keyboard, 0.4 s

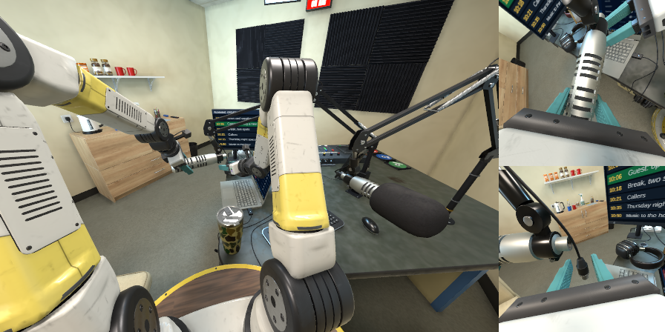R -122 395 755, -66 34 67, 71 0 70, 44. L -274 346 656, 8 79 61, 43 52 -73, 52. Camera 661, 0 47 88, 100 0 0

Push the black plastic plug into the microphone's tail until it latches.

R> r1 x44 L> x10
